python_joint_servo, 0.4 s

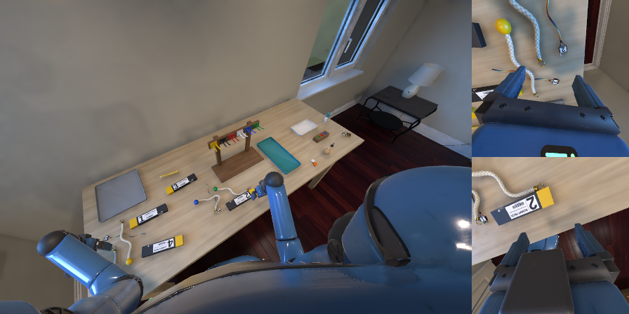R joints 8 -9 115 3 -95 -13, 417 -250 976, 20 3 -98, 9 -100 -1, 94. L joints 49 12 86 0 -92 -53, 374 559 947, 6 8 -100, 6 99 8, 94. Torso joints 845. Base. Camera 102 -20 1764, 60 -16 -79, -26 -96 0
right.servo_j([0.140, -0.155, 1.999, 0.059, -1.652, -0.223])
right.gripper.move(0.094)
left.servo_j([0.860, 0.208, 1.501, -0.005, -1.612, -0.924])
left.gripper.move(0.094)
torso.move(0.845)
base.move(0.000, 0.000, 0.000)

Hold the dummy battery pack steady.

right.servo_j([0.140, -0.060, 1.867, 0.151, -1.715, -0.737])
right.gripper.move(0.087)
left.servo_j([0.931, 0.262, 1.355, -0.003, -1.600, -0.615])
left.gripper.move(0.074)
